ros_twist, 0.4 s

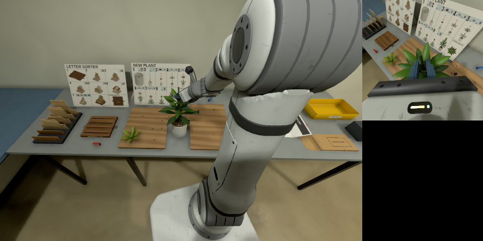R 542 -5 287, 68 37 -64, 48 -88 0, 17. Base. Camera -1 130 739, 63 -17 -75, -26 -97 0

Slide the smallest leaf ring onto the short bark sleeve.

twist: {linear: {x: -0.014, y: -0.006, z: 0.014}, angular: {x: 0.00, y: 0.00, z: 0.00}}
gripper: {position: 0.029}
cmd_vel: {linear: {x: 0.000, y: 0.000}, angular: {z: 0.000}}
